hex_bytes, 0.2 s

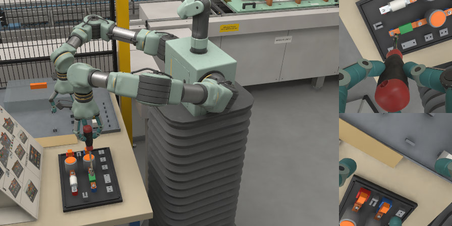R -411 998 1521, 0 100 0, 96 0 27, 104, tips 0 -60 147, 52 30 147, -52 30 147. L -265 891 1188, 1 100 0, -43 0 90, 25, tips 0 18 145, 19 -12 146, -17 -11 146. Base. Camera 2027, 1 56 83, 100 -3 0

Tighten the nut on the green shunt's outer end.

8008008008008008004478008008008008008008008008007D786980780781428DEE28008008007F67F67F4800800800800800800
